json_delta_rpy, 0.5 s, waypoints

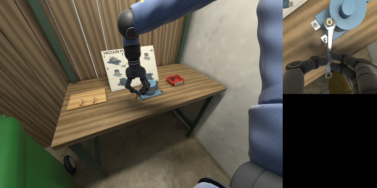R 603 -111 96, -7 -9 -99, -45 -89 11, 5, tips 0 -16 159, 15 11 161, -15 12 161. Base. Head -13 39. Camera 139 -24 473, 76 -17 -63, -22 -98 0

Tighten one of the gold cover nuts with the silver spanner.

{"arm": {"position": {"x": 20.2, "y": 29.7, "z": 0.8}, "rotation": {"roll": -0.1, "pitch": 0.4, "yaw": -19.3}, "grip": 0.00, "thumb": {"thumb_x": 0.0, "thumb_y": 14.3, "thumb_z": -9.5}, "index": {"index_x": 0.0, "index_y": -12.6, "index_z": -7.5}, "middle": {"middle_x": 0.0, "middle_y": -12.8, "middle_z": -7.6}}, "base": {"forward": 0.1, "left": 0.0, "turn_left": 0.0}, "head": {"pan": 0.5, "tilt": 0.0}}
